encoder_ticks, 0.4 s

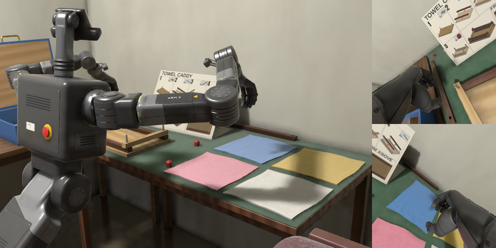R joints 103 61 -74 96 -109 80 -143, 579 -341 974, 0 0 -100, 100 -6 0, 39, tips 15 20 124, 21 74 125, 4 74 125, -13 74 122, -28 76 109. L joints 109 73 -90 101 76 -66 33, 548 393 921, 0 0 -100, -100 -2 0, 37, tips 15 -21 125, 21 -73 125, 4 -73 125, -12 -74 121, -27 -75 109. Torso joints 182. Base. Camera -675 -1132 1349, 73 62 -29, 64 -77 -3
3224,2746,1203,3145,812,2953,425,39,15,20,124,21,74,125,4,74,125,-13,74,122,-28,76,109,3289,2879,1022,3200,2908,1291,2419,37,15,-21,125,21,-73,125,4,-73,125,-12,-74,121,-27,-75,109,182,0,0,2048

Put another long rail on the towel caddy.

3224,2746,1204,3145,812,2953,425,39,15,20,124,21,74,125,4,74,125,-13,75,122,-28,77,109,3281,2821,1016,3176,2795,1213,2646,38,15,-20,125,21,-73,125,4,-73,125,-12,-74,122,-28,-75,109,182,0,0,2048
